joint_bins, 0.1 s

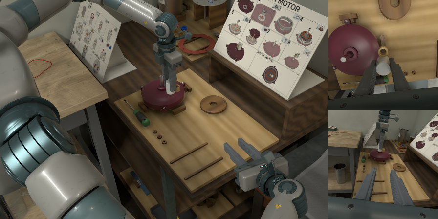R joints 23 57 -33 99 -48 55 -80, 565 -233 252, 19 95 -25, 98 -20 -1, 34. L joints 91 36 -112 95 -91 69 59, 630 213 166, 0 0 -100, 0 -100 0, 31. Torso joints 839. Base. Camera 50 -782 1055, 36 66 -66, 84 -54 -8

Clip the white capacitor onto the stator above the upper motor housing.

128 128 128 128 128 128 128 67 128 130 130 127 129 129 162 0 128 128 128 128
